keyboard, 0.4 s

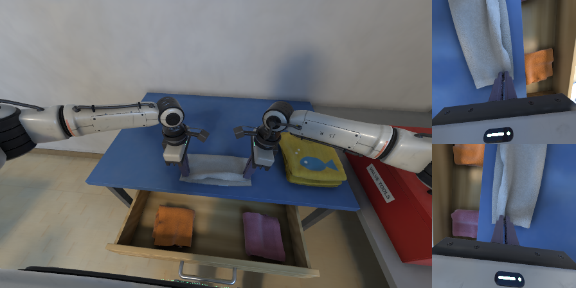R 111 515 311, -16 99 -3, 10 5 99, 5. L -110 516 321, 2 100 -5, -10 -5 -99, 5. Base. Head 6 49. Camera 1318, 0 75 66, 100 0 0

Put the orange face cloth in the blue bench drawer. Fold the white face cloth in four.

R> s6 i4 z11 L> a1 f1 s5 i4 z11
